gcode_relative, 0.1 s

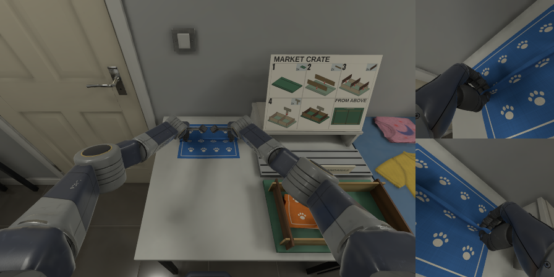R 705 -109 14, 1 0 -100, 100 1 1, 0, tips 16 44 121, 21 58 124, 4 58 124, -12 57 122, -28 59 109. L 705 103 14, 0 0 -100, -100 0 0, 0, tips 16 -45 121, 20 -58 124, 4 -56 124, -12 -55 121, -28 -57 109. Base. Head 0 50. Camera 112 0 728, 64 0 -77, 0 -100 0

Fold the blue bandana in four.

T1 M100 (thumb) 0.1 1.7 0.3
T1 M100 (index) 0.3 -1.4 -0.6
T1 M100 (middle) -0.1 -1.0 -0.5
T1 M100 (ring) 0.0 -1.2 0.0
T1 M100 (little) 0.0 -1.3 0.0
T2 G91 G1 X0.0 Y0.0 Z0.8
T2 M100 (index) 0.0 0.9 -0.9
T2 M100 (middle) -0.1 1.0 -0.8
